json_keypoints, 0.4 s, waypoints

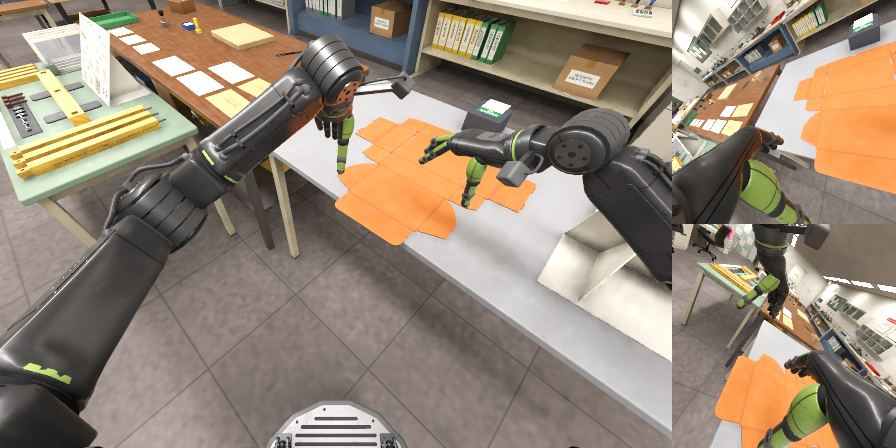R 517 -216 998, 21 15 -97, 79 56 26, 96, tips 15 -12 123, 21 106 124, 4 106 125, -13 107 122, -28 104 102. L 589 -12 1016, 0 0 -100, -100 0 0, 96, tips 15 12 123, 21 -106 124, 4 -106 125, -13 -107 122, -28 -104 102. Base. Head 0 50. Camera 97 -3 1364, 64 0 -77, 0 -100 0
{"right": {"points": [491.7, -233.9, 1114.2, 471.4, -248.3, 983.2, 563.0, -183.8, 1013.4], "thumb": [14.9, -12.0, 123.1], "index": [21.1, 105.6, 124.2], "middle": [3.9, 106.3, 125.3], "ring": [-12.5, 106.7, 121.6], "little": [-28.2, 104.4, 102.2]}, "left": {"points": [589.3, -11.9, 1135.6, 531.1, -11.7, 1015.7, 647.1, -11.6, 1015.5], "thumb": [15.0, 12.0, 123.1], "index": [21.1, -105.6, 124.2], "middle": [4.0, -106.2, 125.3], "ring": [-12.6, -106.9, 121.5], "little": [-28.1, -104.4, 102.2]}, "base": [0.0, 0.0, 0.000], "head": [0.000, 0.874]}

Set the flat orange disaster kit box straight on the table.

{"right": {"points": [493.2, -233.0, 1113.6, 472.7, -247.4, 982.7, 564.3, -182.8, 1012.7]}, "left": {"points": [590.7, -10.9, 1134.8, 532.5, -10.8, 1014.9, 648.5, -10.7, 1014.7]}, "base": [99.5, 64.0, -0.201], "head": [0.002, 0.873]}
